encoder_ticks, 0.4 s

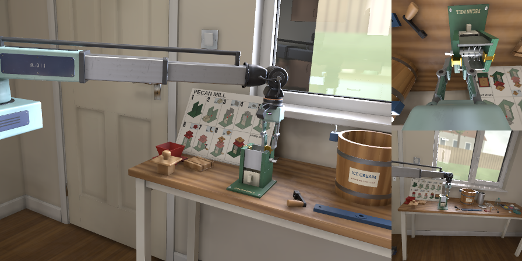R joints 61 88 232 232 0 -88 -55, 501 -804 159, -1 0 -100, 9 100 0, 22. Torso joints 688. Base. Camera -742 -1102 540, 87 41 -26, 43 -90 3
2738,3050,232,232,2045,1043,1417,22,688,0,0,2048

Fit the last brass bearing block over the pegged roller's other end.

2738,3042,232,232,2045,1052,1417,12,688,0,0,2048
